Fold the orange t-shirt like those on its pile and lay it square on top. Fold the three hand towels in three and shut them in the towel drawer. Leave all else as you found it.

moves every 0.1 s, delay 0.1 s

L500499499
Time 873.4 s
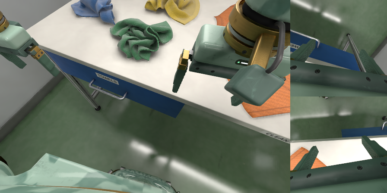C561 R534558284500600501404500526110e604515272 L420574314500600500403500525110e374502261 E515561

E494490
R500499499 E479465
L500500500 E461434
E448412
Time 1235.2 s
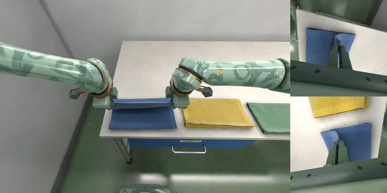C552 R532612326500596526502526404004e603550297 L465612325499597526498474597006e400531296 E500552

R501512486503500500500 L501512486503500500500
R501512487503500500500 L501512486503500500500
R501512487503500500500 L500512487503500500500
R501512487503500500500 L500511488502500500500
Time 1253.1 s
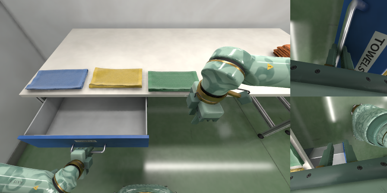C552 R545599303500600501502501400026e616543289 L434665290501574567500433574012e379577257 E500552

L500498483
L500499483
L500499484e500502497
L501499489
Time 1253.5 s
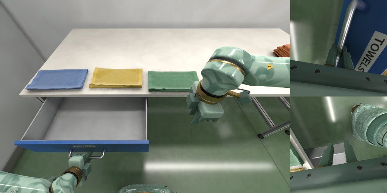C552 R545599303500600501502501400026e616543289 L434665284501574567500433574012e379578255 E500552

hold
hold
L501499493
L501499488
L501499484
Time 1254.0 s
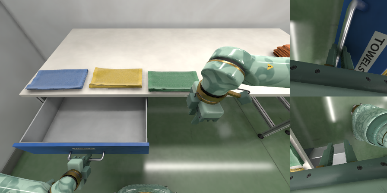C552 R545599303500600501502501400026e616543289 L434665282500574567500433574012e379579254 E500552

L501499485
L501499485
L501499485
L501499484
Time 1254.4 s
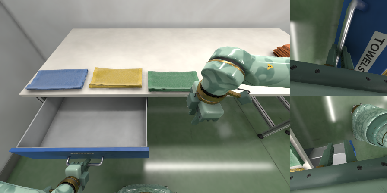C552 R545599303500600501502501400026e616543289 L434665277500574567501433574012e379580251 E500552

L501499484
L501499484
L501499485
L501499490
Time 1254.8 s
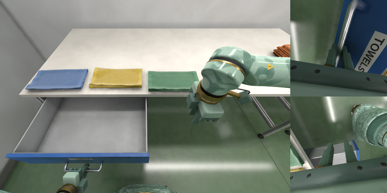C552 R545599303500600501502501400026e616543289 L434665271500574567501433574012e378581249 E500552

hold
hold
L501499494
L501499490e501502500
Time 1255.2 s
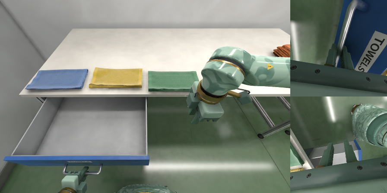C552 R545599303500600501502501400026e616543289 L434665269500574567501433574012e378581248 E500552

L501499487
L501499488
L501499489
L501499489
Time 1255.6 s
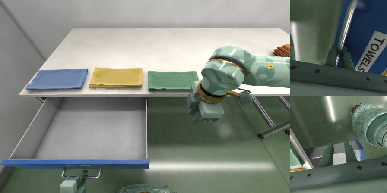C552 R545599303500600501502501400026e616543289 L435665265500574567501433574012e379582247 E500552

L501499488
L501499488
L501499488
L501499489
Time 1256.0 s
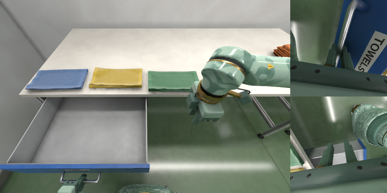C552 R545599303500600501502501400026e616543289 L435665261500574567501433574012e379583245 E500552

L501499492
hold
hold
L501499498500500500520
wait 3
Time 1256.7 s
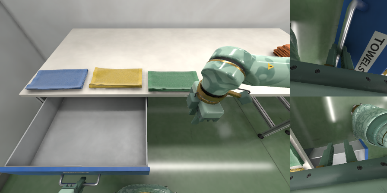C552 R545599303500600501502501400026e616543289 L435665260500574567501433574012e379583244 E500552

hold
hold
hold
hold
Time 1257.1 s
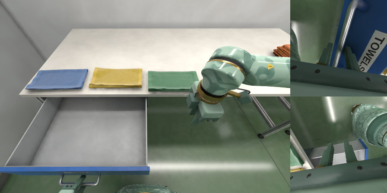C552 R545599303500600501502501400026e616543289 L435664259500574567501433574032e379583244 E500552

L500487488
L497476479499500500500
L484476484496499500500
L471483496494500500500e476459486
